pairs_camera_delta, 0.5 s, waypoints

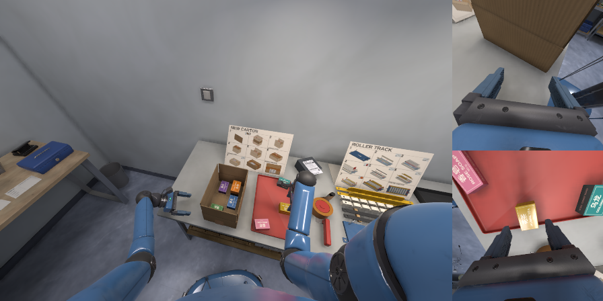R 344 280 809, 0 70 72, 25 -69 68, 70. L -209 297 835, 84 29 46, 13 71 -69, 94. Base. Camera 881, 0 -70 -72

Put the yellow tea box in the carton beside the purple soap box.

R: position x=+0 y=+47 z=+46 rotation rx=+0.1 ry=+0.1 rz=-0.3 | L: position x=+1 y=+0 z=-1 | base forward=+0 left=+0 turn_left=+0.0
